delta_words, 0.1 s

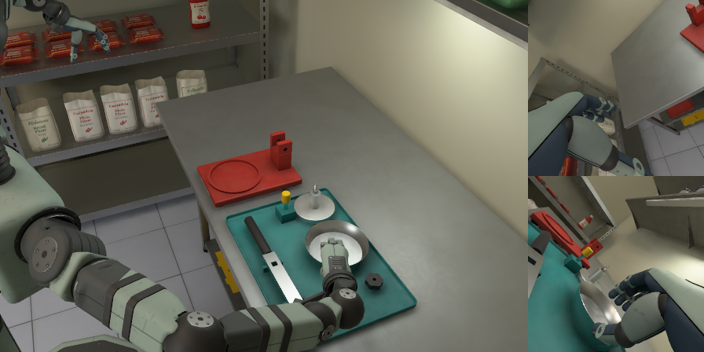R 130 839 723, 1 81 58, 2 -58 81, 36, tips 12 15 104, 18 64 105, 3 64 105, -10 64 102. L -464 595 1232, 0 100 0, -73 0 -68, 81, tips 13 10 103, 18 -89 104, 3 -89 105, -11 -90 102. Base. Camera 915, 0 64 77, 100 1 0

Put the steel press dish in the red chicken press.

R right 21 down 4 away 12 ccw 1 open 1t500500500i500500500m500500500r500500500 L right 1 away 1 tipaway 0 B500500500
